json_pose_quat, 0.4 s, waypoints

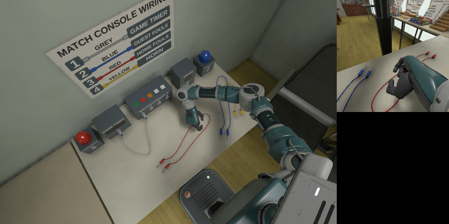R 411 -185 86, -41 -41 -82, -69 72 -1, 12, tips 18 28 107, 18 67 107, 6 43 74, -10 40 66, -22 39 60. Base. Camera 251 127 1042, 33 -19 -92, -60 -80 -4
{"arm": {"position": [0.411, -0.185, 0.086], "rotation": [0.279, 0.355, -0.885, 0.117], "gripper": 0.012, "thumb": [0.018, 0.028, 0.107], "index": [0.018, 0.067, 0.107], "middle": [0.006, 0.043, 0.074], "ring": [-0.010, 0.040, 0.066], "little": [-0.022, 0.039, 0.060]}, "base": [0.000, 0.000, 0.000]}

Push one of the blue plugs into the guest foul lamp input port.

{"arm": {"position": [0.377, -0.237, 0.082], "rotation": [0.296, 0.120, -0.947, 0.042], "middle": [0.006, 0.043, 0.075], "ring": [-0.010, 0.041, 0.066], "little": [-0.021, 0.038, 0.059]}}
